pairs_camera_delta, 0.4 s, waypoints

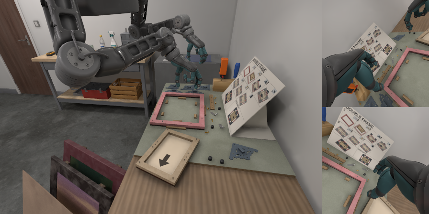R 118 -100 758, 5 86 51, 97 9 -24, 63, tips 15 7 124, 24 84 125, 6 87 125, -10 40 66. L 196 -266 957, 5 85 52, -78 -30 56, 63, tips 15 -7 124, 24 -84 125, 6 -87 125, -10 -40 66. Base. Camera 1392, -5 -85 -52

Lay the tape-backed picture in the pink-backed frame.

R: position x=-53 y=+74 z=-53 rotation rx=-0.8 ry=-18.7 rz=-11.1 grip=-18 thumb thumb_x=+0 thumb_y=+9 thumb_z=+0 index index_x=+0 index_y=-8 index_z=+0 middle middle_x=+0 middle_y=-11 middle_z=+0 ring ring_x=+0 ring_y=+0 ring_z=+0 | L: position x=-21 y=+89 z=-66 rotation rx=+0.7 ry=+18.7 rz=+11.3 grip=-18 thumb thumb_x=+0 thumb_y=-9 thumb_z=+0 index index_x=+0 index_y=+8 index_z=+0 middle middle_x=+0 middle_y=+11 middle_z=+0 ring ring_x=+0 ring_y=+0 ring_z=+0 | base forward=+0 left=+0 turn_left=+0.0
